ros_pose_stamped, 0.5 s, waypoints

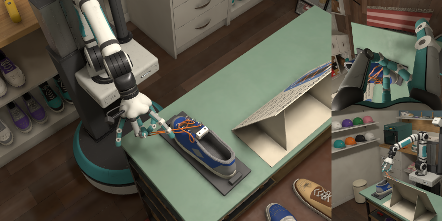R 533 -128 129, 48 -10 -87, -56 73 -39, 2, tips 0 -7 132, 94 -30 143, 5 5 131, -8 9 135, -93 -30 143. Base. Camera 1087 -420 1114, -48 33 -81, 66 75 -8
pose: {position: {x: 0.5333, y: -0.1282, z: 0.1295}, orientation: {x: -0.344, y: 0.905, z: -0.135, w: 0.212}}
gripper: {position: 0.0016}
thumb: {thumb_x: 0.0000, thumb_y: -0.0074, thumb_z: 0.1321}
index: {index_x: 0.0935, index_y: -0.0301, index_z: 0.1434}
middle: {middle_x: 0.0054, middle_y: 0.0054, middle_z: 0.1314}
ring: {ring_x: -0.0075, ring_y: 0.0086, ring_z: 0.1348}
little: {little_x: -0.0929, little_y: -0.0300, little_z: 0.1429}
base: {forward: 0.0000, left: 0.0000, turn_left: 0.000}

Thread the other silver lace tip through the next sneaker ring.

pose: {position: {x: 0.5357, y: -0.1497, z: 0.1275}, orientation: {x: -0.365, y: 0.894, z: -0.156, w: 0.208}}
gripper: {position: 0.0000}
thumb: {thumb_x: 0.0000, thumb_y: -0.0050, thumb_z: 0.1299}
index: {index_x: 0.0934, index_y: -0.0300, index_z: 0.1435}
middle: {middle_x: 0.0040, middle_y: 0.0050, middle_z: 0.1305}
ring: {ring_x: -0.0029, ring_y: 0.0045, ring_z: 0.1305}
little: {little_x: -0.0929, little_y: -0.0300, little_z: 0.1428}
base: {forward: 0.0000, left: 0.0001, turn_left: 0.000}
